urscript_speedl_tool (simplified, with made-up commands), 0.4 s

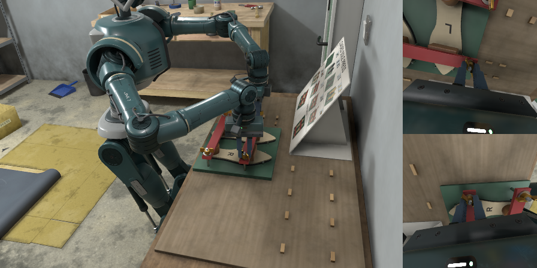R 84 636 893, 0 100 0, -99 0 13, 17. L 159 636 1142, 0 100 0, 29 0 96, 16. Base. Camera 730, -4 53 85, 100 8 0

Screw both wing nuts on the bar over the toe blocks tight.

right: speedl(in_tool([0.000, 0.000, 0.000, 0.00, 0.00, 0.33]), a=5)
right: rq_move(232)
left: speedl(in_tool([0.000, 0.000, 0.000, 0.00, 0.00, 0.00]), a=5)
left: rq_move(254)
set_base([0.000, 0.000, 0.000])
